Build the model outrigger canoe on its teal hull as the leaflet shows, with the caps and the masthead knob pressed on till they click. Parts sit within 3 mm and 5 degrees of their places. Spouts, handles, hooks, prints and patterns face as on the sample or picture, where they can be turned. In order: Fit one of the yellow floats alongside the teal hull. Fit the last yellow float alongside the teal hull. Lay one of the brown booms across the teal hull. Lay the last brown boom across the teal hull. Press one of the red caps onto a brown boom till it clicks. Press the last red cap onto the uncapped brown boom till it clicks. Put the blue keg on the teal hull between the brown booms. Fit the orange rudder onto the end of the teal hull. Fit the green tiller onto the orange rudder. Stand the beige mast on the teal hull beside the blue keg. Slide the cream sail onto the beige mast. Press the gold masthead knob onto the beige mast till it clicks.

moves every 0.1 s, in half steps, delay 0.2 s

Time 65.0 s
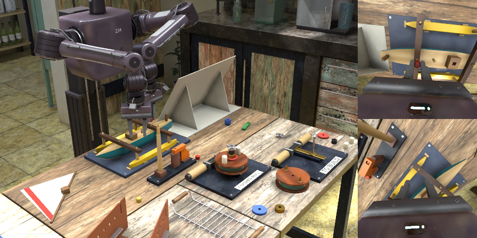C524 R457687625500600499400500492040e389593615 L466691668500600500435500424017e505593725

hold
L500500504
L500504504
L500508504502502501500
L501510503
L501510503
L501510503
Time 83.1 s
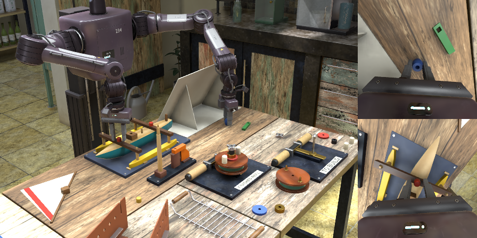C524 R437696635500600500402500518031e373596614 L551716710500600500533500406026e525609769

R502464505500494500500
R512460507500484500500
R524462509500472500500
R537468514500458500500e542472507 L499500502
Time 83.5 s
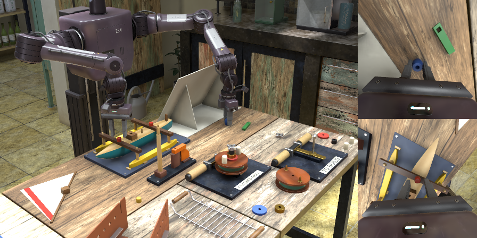C524 R437690635500600500401500516040e372595614 L551716710500600500533500406026e525609769

R549476518500446500500e556470510
R554482520500438500500
R557484519500436500500 L499498502
R556484517500436500500 L499492502
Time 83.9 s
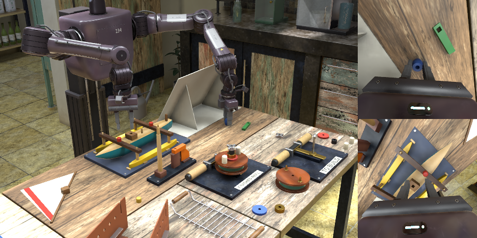C524 R447683638500600500402500480040e383588616 L551716710500600500533500406026e525610769

R557482513500434500500 L497484501
R557482508500434500500e556478521 L492472493
R556482500501436498500e553478524 L483464483500502500500
R555482491501436498500e548480525 L470460465500506500500
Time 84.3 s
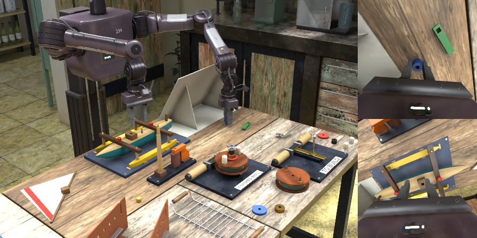C524 R458680641500600500420500440040e392585619 L551715710500600500533500406026e525609770

R553482484501434498500 L458462448501506498500
R553480477498434499500 L444468428501508498500
R550480474498434499500 L435474418500510500500e489490427
R547482471500434500500 L428476413500510500500e483490419
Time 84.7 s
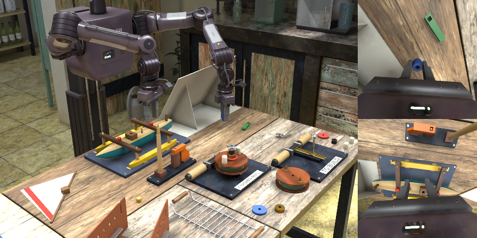C524 R473676639500600500464500407040e405579626 L544706701500600500530500405026e524605764

R543482465501434498500 L428474413500510500500
R538482457501434498500 L425470414499510502500
R535482453500434500500e534508517 L425466421499510502500
R533484453498434499500e538520512 L422460430500510500500
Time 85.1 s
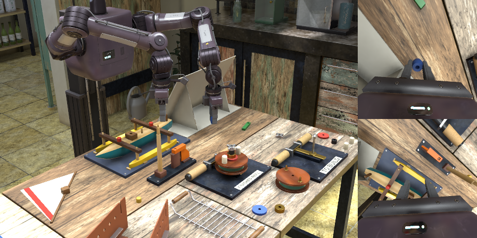C524 R484672632500600500514500401040e412576632 L529701681500600500522500402026e520603748

R532486454500436500500e538518519 L419454437498510499500
R528486459500444500500e539518521 L415446447498510499500e461460445
R523486466498452499500e535516520 L412444456500512500500e456454447
R515490476498464499500 L409452464500520500500e456456453
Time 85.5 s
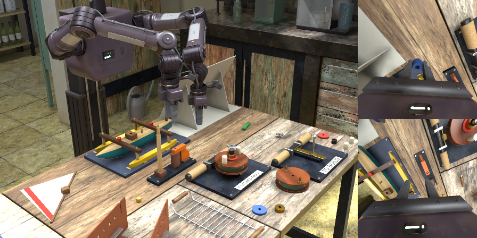C524 R491669621500600500558501419040e419579635 L512692666500600500515500401026e513597735

R508494486500478500500 L404466472500528500500e455464455
R504496495500490500500 L402486482500538500500e461478462
L396504493500548500500
R499500504 L392518502500558500500
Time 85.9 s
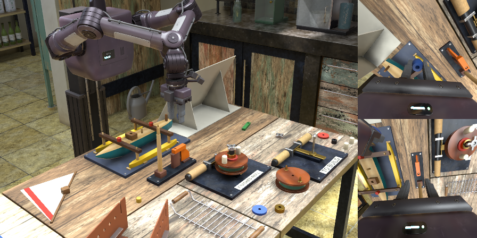C524 R495667616500600500575500434040e423580638 L492683658501600500497500400026e504588726

L393526507499562502500
L403526508499558502500
L418522508500550500500
L440516505500536500500
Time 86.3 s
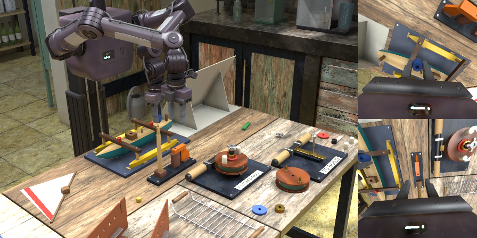C524 R495667616500600500576500435040e423580638 L469688658500600500455500411026e497589719

L463510503500522500500
L484504503
hold
L500498504
